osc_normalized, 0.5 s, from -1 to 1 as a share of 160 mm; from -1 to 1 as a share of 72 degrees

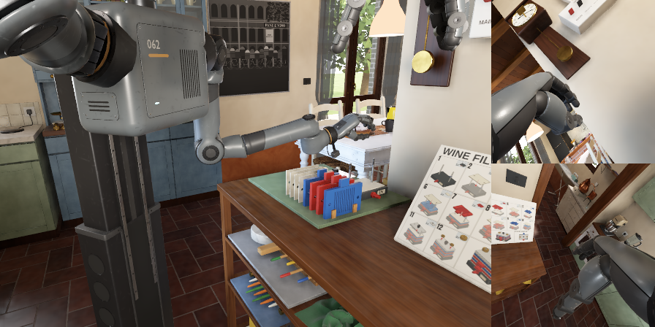R 554 -145 522, 0 0 -100, 100 0 0, 96, tips 17 -13 122, 29 106 123, 6 107 125, -18 107 121. L 485 611 256, 62 69 -38, -38 -16 -91, 14, tips 17 -32 123, 25 -62 125, 6 -62 124, -14 -63 121. Base. Camera 569 -582 499, -42 86 -30, 90 43 -3

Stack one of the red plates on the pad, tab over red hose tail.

[0.000, 0.000, 0.000, 0.000, 0.000, 0.000, -1.00, 0.000, 0.000, 0.000, 0.000, 0.000, 0.000, 0.000, 0.000, 0.000, 0.000, 0.000, 0.000, -0.036, -0.686, -0.164, 0.163, 0.299, -0.344, 0.72, 0.000, 0.000, 0.000, 0.000, 0.000, 0.000, 0.000, 0.000, 0.000, 0.000, 0.000, 0.000, 0.000, 0.000, 0.000]
